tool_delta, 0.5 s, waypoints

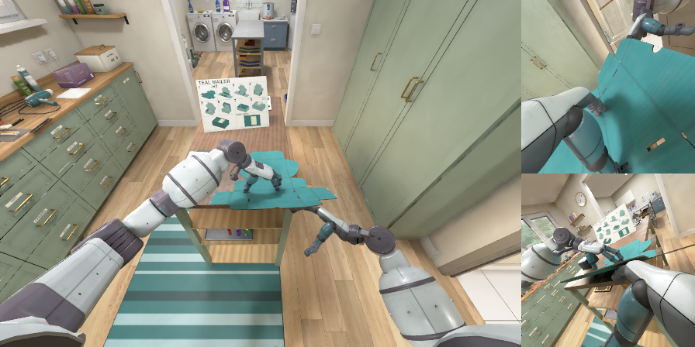R 139 641 319, -89 44 -16, -17 2 99, 119, tips 21 -28 143, 30 145 144, 6 145 145. L 7 667 527, -1 100 1, -99 -1 -15, 119, tips 18 16 150, 29 -131 153, 6 -131 154. Base. Head 0 47. Camera 1546, 0 73 68, 100 0 0

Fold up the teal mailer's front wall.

R457491445495505501500t500500500i501503499m500501500 L505502513501501500492t514491504i506503501m500500500 B500500500 E498500
